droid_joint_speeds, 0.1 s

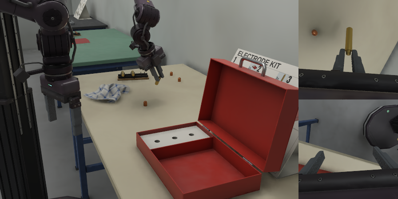R joints 45 79 -71 118 -71 -18 64, 335 -337 992, 0 0 -100, -87 50 0, 110. L joints 71 44 -107 102 -74 -45 114, 434 265 946, 27 35 -90, 56 70 44, 15. Torso joints 916. Base. Camera 747 -990 1333, -26 90 -35, 96 27 -1

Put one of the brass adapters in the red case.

[0.00, 0.00, 0.00, 0.00, 0.00, 0.00, 0.00, 0.00, -0.13, -0.30, 0.29, -0.07, 0.35, -0.26, 0.38, 1.00, -0.001, 0.000, 0.000, 0.00]
